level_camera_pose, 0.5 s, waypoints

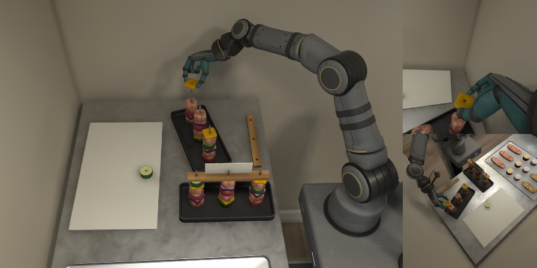R -20 877 988, -29 87 -40, -81 0 59, 20, tips 13 16 104, 13 60 105, 6 38 54. Base. Camera 1055, 1 75 66, 100 -1 0
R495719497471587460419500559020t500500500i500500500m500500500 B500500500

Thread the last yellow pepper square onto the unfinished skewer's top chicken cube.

R495721497471587460419500559005t500506499i501494499
